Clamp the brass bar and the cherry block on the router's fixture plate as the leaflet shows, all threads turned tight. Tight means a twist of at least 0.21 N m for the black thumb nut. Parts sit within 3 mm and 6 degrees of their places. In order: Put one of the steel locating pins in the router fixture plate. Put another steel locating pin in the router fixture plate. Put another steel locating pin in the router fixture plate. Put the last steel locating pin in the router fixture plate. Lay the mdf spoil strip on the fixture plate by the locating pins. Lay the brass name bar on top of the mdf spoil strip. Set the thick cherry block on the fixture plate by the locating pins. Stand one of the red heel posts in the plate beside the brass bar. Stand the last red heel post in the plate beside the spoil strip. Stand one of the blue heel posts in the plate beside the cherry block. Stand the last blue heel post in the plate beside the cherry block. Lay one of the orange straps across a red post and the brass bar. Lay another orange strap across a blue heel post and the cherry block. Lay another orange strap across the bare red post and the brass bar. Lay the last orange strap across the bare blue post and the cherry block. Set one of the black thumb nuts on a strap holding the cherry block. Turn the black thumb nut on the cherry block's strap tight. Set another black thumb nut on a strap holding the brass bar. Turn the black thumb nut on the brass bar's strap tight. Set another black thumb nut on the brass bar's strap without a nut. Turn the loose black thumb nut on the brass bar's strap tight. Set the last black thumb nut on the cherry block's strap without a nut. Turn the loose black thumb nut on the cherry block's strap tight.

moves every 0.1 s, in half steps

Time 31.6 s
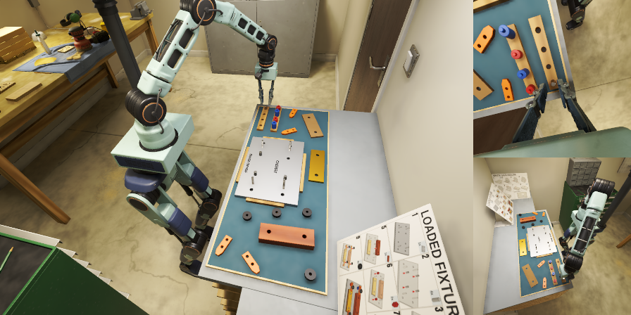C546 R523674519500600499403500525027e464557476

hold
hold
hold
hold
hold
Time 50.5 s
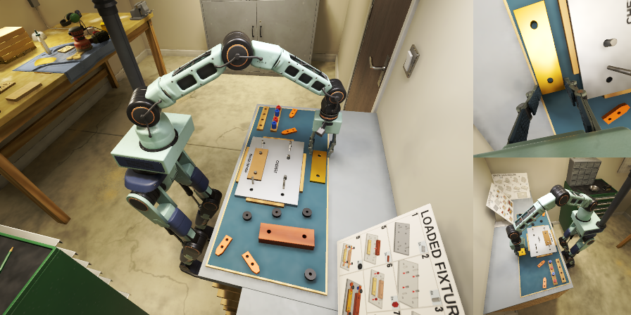C546 R572686436500600500403500526059e494577437

hold
R500500500
hold
hold
R502488500
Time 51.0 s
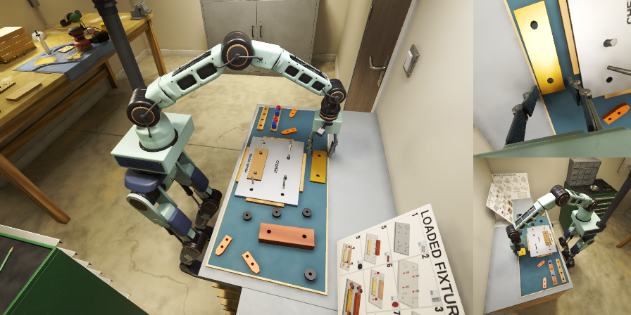C546 R572686436500600500403500526068e494577437

R501474496498498500500
R497460480
R491456463
R485470440
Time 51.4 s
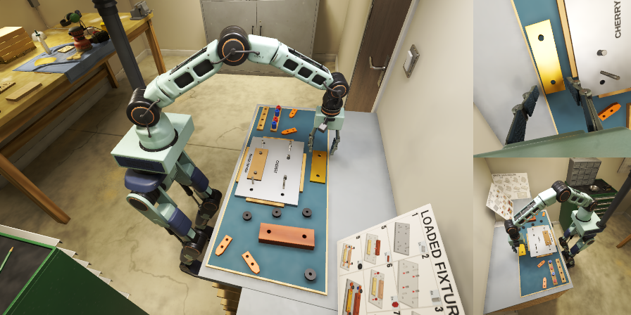C546 R571677430500600500403500525068e492573435

R479492429
R483510440
R489518459
R495514481
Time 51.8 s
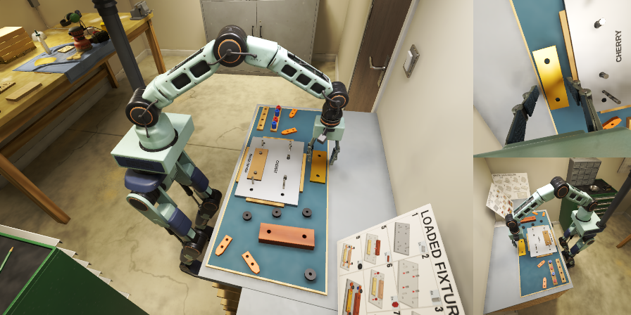C546 R567680418500600500403500525068e490570429

R497506494
hold
hold
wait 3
R500506500500502500500
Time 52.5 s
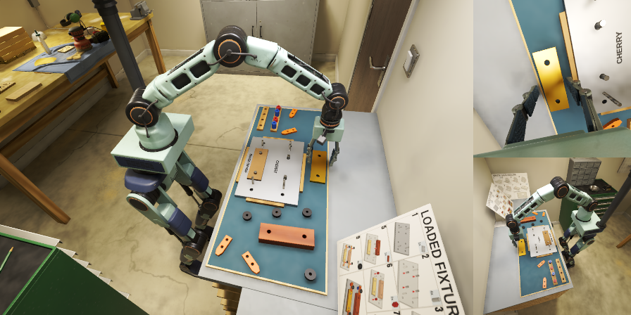C546 R567680418500600500403500525068e490570429

R498512502500504500500
R498518502
R498522500
R498522500
